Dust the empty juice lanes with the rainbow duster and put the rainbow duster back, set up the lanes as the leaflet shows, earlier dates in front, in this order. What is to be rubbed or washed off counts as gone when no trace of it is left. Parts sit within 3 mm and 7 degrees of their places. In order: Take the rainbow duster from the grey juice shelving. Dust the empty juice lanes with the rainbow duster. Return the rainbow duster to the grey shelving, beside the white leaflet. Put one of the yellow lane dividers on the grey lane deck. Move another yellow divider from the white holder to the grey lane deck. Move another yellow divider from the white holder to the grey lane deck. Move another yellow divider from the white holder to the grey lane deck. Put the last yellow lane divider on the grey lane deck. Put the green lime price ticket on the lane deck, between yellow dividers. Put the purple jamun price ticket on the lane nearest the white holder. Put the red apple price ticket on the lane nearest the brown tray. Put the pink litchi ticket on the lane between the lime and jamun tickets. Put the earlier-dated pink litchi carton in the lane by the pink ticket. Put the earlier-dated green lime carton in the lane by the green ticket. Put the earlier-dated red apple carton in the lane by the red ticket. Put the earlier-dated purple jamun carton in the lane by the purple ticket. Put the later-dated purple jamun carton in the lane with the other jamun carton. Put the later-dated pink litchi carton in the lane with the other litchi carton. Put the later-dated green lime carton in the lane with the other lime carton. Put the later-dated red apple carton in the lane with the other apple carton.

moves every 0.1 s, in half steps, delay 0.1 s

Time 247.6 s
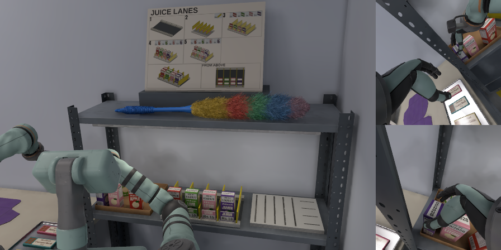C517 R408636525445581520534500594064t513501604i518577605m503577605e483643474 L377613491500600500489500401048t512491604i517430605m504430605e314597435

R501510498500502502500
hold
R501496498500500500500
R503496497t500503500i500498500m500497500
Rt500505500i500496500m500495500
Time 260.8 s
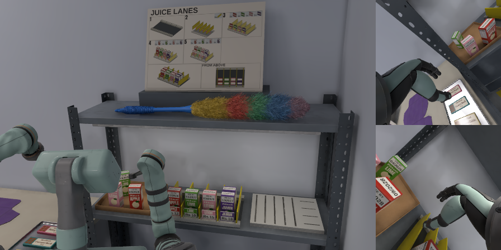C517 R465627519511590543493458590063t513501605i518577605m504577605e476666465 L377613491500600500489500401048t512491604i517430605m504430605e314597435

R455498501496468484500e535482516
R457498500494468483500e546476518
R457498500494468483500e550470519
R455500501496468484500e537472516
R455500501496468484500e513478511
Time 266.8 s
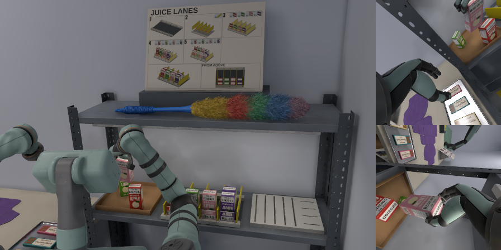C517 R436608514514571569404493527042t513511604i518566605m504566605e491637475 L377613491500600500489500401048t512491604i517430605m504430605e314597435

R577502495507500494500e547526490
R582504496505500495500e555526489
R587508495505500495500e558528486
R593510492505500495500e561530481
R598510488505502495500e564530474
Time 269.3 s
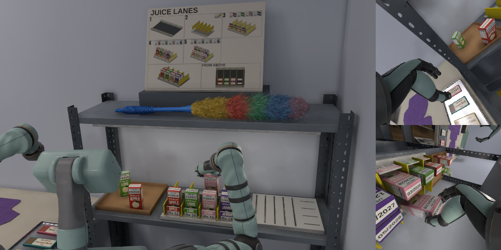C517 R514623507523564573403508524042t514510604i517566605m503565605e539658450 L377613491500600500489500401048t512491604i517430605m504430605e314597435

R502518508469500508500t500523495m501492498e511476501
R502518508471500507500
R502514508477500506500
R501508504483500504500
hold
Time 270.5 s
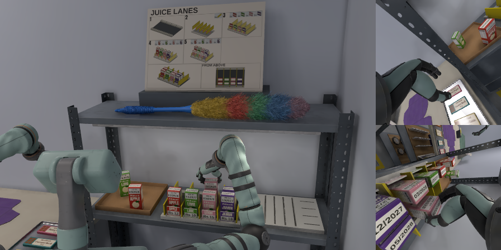C517 R515631510517586549403508521042t514511604i517566605m504566605e543650449 L377613491500600500489500401048t512491604i517430605m504430605e314597435

hold
hold
R499506494499500504500t499523496
R500516492498500509500
R500518492498500509500
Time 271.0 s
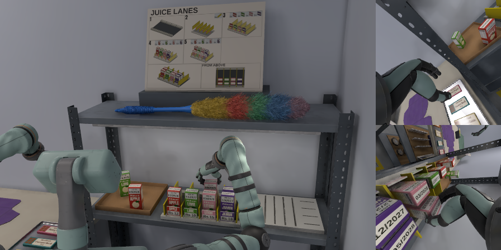C517 R515632509515586548402505521042t513510604i517565605m504566605e543651448 L377613491500600500489500401048t512491604i517430605m504430605e314597435

R500516492498500507500
R500506492
R499498494
hold
hold
R500502498500500502500
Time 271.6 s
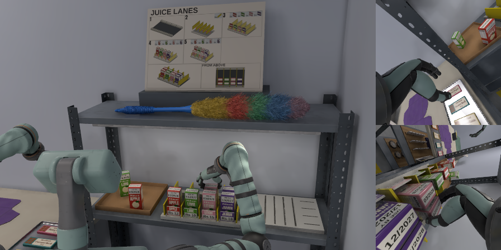C517 R515636508512587547402502521042t512510604i517565605m504566605e544655446 L377613491500600500489500401048t512491604i517430605m504430605e314597435

R501506498501502504500t502524496i500486498m499492498
hold
Rt502518498i500490499m500494499
Rt500506500i500496500m500498500
R500498498t500499500i500500499m501500500
Rt500499500i500501500m500501500
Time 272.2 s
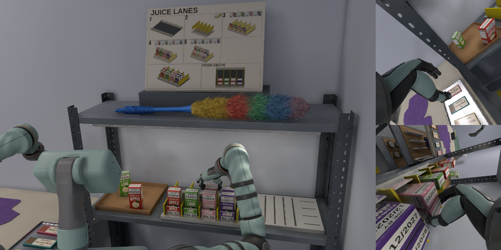C517 R515637508511587547402500522044t512509605i518566606m504566606e543657446 L377613491500600500489500401048t512491604i517430605m504430605e314597435

Rt500498500i500502500m500502500
Rt500498500i500502500m500503500
Rt500496500i500504500m500505500
Rt500498500i500504500
R499492496
R499474496t501501500m499501500e497486511
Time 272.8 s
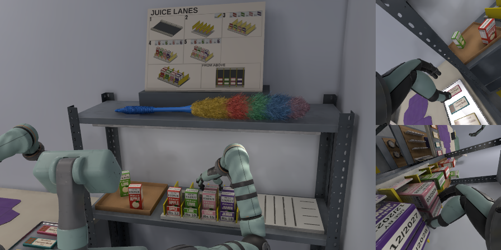C517 R515637508511587547402500522053t512505605i518571605m504572605e543657446 L377613491500600500489500401048t512491604i517430605m504430605e314597435

R497458497500502502500i500499500m499499500
R483466496501510506500t501502500i500498500
R470482495500520510500t501509500i500493500m500496500
R459490494497526513500t500499500i500499500m500499500
R455492495495530512500t500507500i500496500m500497500
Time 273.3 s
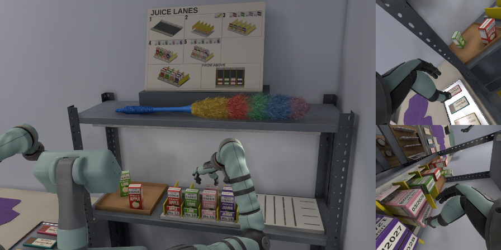C517 R510631508511588546406495533047t513510605i518568605m503570606e543653448 L377613491500600500489500401048t512491604i517430605m504430605e314597435

R455494495493532512500t499498500i500503500m500501500e490496511
R457494492493532512500i500503500e490494511
R459490494493530512500
R462490495493530512500
R462490495493530514500
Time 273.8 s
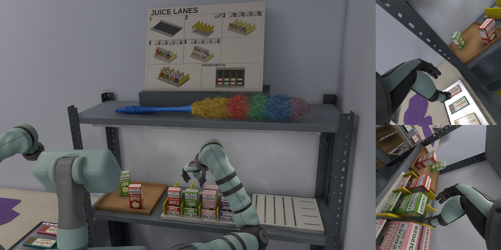C517 R498629506514593535421489560049t512509605i518570605m503570606e542650449 L377613491500600500489500401048t512491604i517430605m504430605e314597435

R464486495495530514500
R464484496493530514500
R466484496493530514500e492470516
R468484496495530514500e490472517
R468484497495530514500
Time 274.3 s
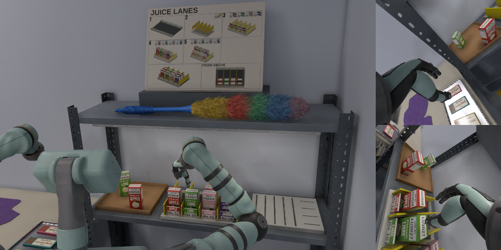C517 R488627505511596525444485582049t512509605i518571605m503570606e542641452 L377613491500600500489500401048t512491604i517430605m504430605e314597435

R471482499493530514500
R473482500493530514500
R477484499497524511500
R484488500498516509500
R492492500499508506500
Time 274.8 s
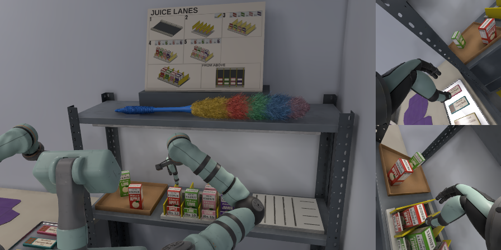C517 R481623506506598518469485594049t512509605i518571605m503570606e540629455 L377613491500600500489500401048t512491604i517430605m504430605e314597435

hold
R501498498500500500500
hold
R498498499t500496500i500503500m500503500
R483504504503492497500t500492500i500507500m500507500
R464512513505482495500e466534529
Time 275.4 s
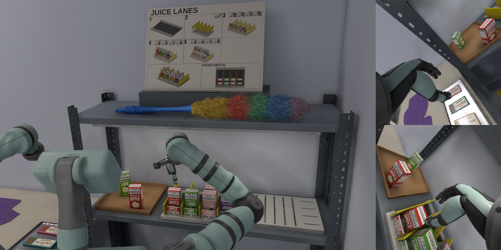C517 R480623506504598517472485595050t512508605i518571605m503571606e540628456 L377613491500600500489500401048t512491604i517430605m504430605e314597435

R452516522506474490500e451544537
R445516526507470488500e443542537
R440514525507468488500e441540535
R440514525507468488500
R441512527507468488500
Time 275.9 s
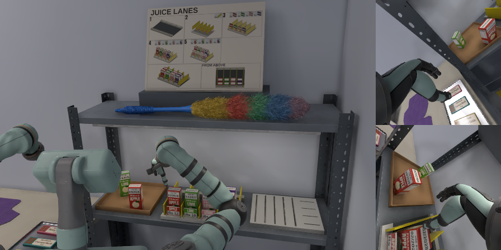C517 R467628513508597524448484584064t512501605i518577605m503577605e527637464 L377613491500600500489500401048t512491604i517430605m504430605e314597435

R443508526505468488500
R445506526505468488500
R447504526505468488500
R446504524505468488500e438514515
R444502524505468488500
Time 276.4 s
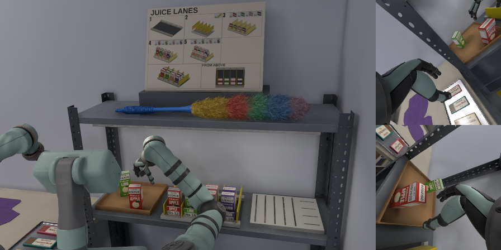C517 R451631521511594531423489563064t512501605i518577605m503577605e512641471 L377613491500600500489500401048t512491604i517430605m504430605e314597435

R444500524506468490500
R444500522506466490500
R448500521506466490500
R452500524506468490500
R459498527505466495500
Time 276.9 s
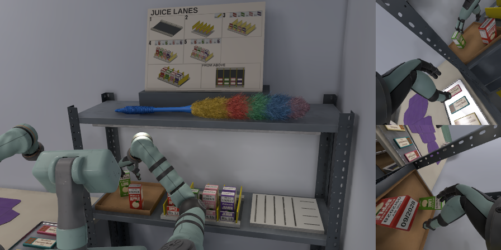C517 R435632529510592538406496535064t512501605i518577605m503577605e496640474 L377613491500600500489500401048t512491604i517430605m504430605e314597435

R468496529505466497500
R481496531505466497500
R490496533505466497500
R496496534506466499500
R499494531506466499500
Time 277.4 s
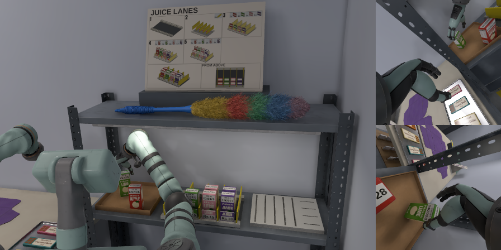C517 R426632538501590544400501502064t512501605i518577605m503577605e485634475 L377613491500600500489500401048t512491604i517430605m504430605e314597435

R498494525506468499500
R499494521505472497500
R501490512503476495500
R503486505503482495500
R504488499503490497500
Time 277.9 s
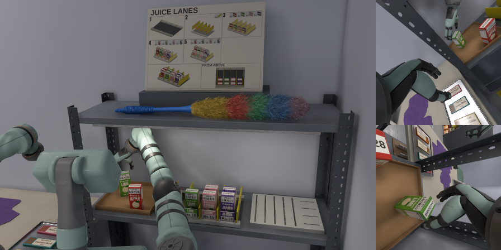C517 R424632546491589545404504473064t512501605i518577605m503577605e476620474 L377613491500600500489500401048t512491604i517430605m504430605e314597435

hold
hold
hold
hold
R504512493
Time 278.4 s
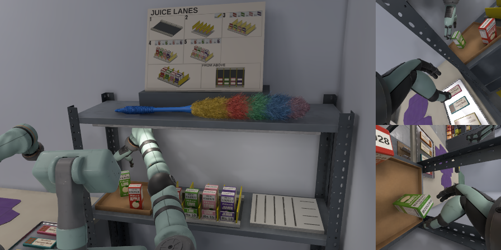C517 R424631547490588546405505469064t512501605i518577605m503577605e474616473 L377613491500600500489500401048t512491604i517430605m504430605e314597435

R504526491500502500500
R506532492
R506528492
R504516493
hold
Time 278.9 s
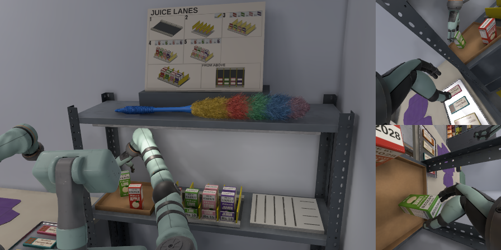C517 R425637546490588546405506470064t512501605i518577605m503577605e477625474 L377613491500600500489500401048t512491604i517430605m504430605e314597435

hold
Ri500498500m500497500
Rt500503500i500495500m500495500
hold
Ri500495500m500495500
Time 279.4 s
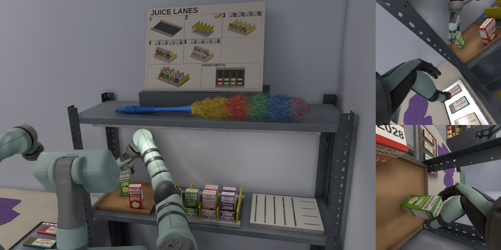C517 R425638546490588546405505470060t512502605i518574605m503574605e477626474 L377613491500600500489500401048t512491604i517430605m504430605e314597435

Rt500503500i500495500m500495500
Ri500495500m500495500
Rt500503500i500495500m500495500
Ri500495500m500495500
Rt500503500i500495500m500494500
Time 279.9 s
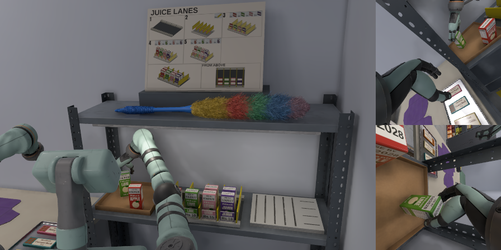C517 R425638546490588546405505470049t513505605i518568605m503567606e477626474 L377613491500600500489500401048t512491604i517430605m504430605e314597435

Rt500503500i500495500m500494500
Rt500499500i500499500m500499500
Rt500507500i500495499m500498499
Rt501517498i500490498m500496498
Rt501523497i500487497m500493498
hold
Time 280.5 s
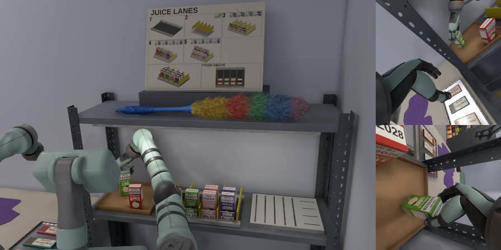C517 R425638546490588546405505470043t513508605i518564605m503564605e477626474 L377613491500600500489500401048t512491604i517430605m504430605e314597435

Rt501523497i499484497m500490498
hold
hold
hold
hold
R506496492
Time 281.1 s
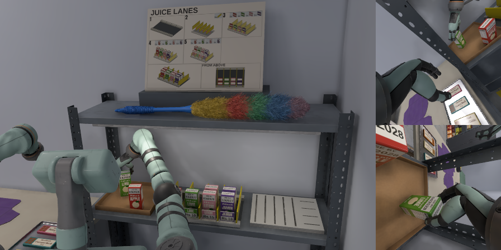C517 R425638546490588546405505470043t513508605i517563605m503563605e477626474 L377613491500600500489500401048t512491604i517430605m504430605e314597435

hold
R505498495
hold
hold
R503478495
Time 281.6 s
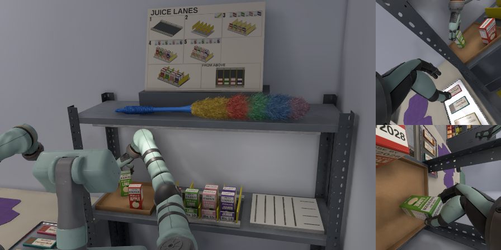C517 R425638546490588546405505470043t513508605i517563605m503563605e478626475 L377613491500600500489500401048t512491604i517430605m504430605e314597435

R503460495500502502500
R502464493505502505500
R502478491510504506500
R501486485513508503500
R499490478518512500500
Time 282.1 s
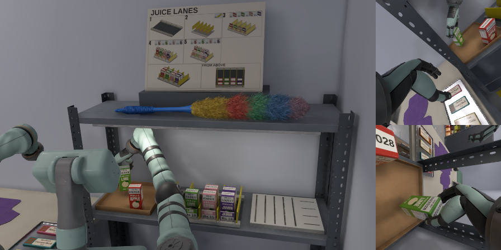C517 R425631545489585551404504473043t513508605i517563605m503563605e479625475 L377613491500600500489500401048t512491604i517430605m504430605e314597435

R500490467523516494500
R504490458524518490500t500523496m501492498
R516488455523516492500
R531486457519514495500
R554484458517514496500
